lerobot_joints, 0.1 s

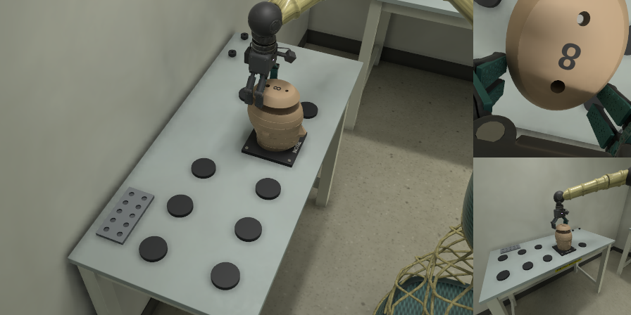R joints 116 38 62 99 109 77 -122, 768 -157 991, 0 0 -100, 6 100 0, 108. Torso joints 599. Base. Camera 483 945 1932, 21 -65 -73, -95 -31 0
{"j1.pos": 116.2, "j2.pos": 38.1, "j3.pos": 62.4, "j4.pos": 99.3, "j5.pos": 108.8, "j6.pos": 76.6, "j7.pos": -122.3, "grip.pos": 96, "t1.pos": 598.9, "forward.pos": 0.0, "left.pos": 0.0, "turn_left.pos": 0.0}

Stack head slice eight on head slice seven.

{"j1.pos": 115.9, "j2.pos": 38.2, "j3.pos": 62.2, "j4.pos": 99.4, "j5.pos": 108.6, "j6.pos": 76.3, "j7.pos": -122.3, "grip.pos": 87, "t1.pos": 598.9, "forward.pos": 0.0, "left.pos": 0.0, "turn_left.pos": 0.0}
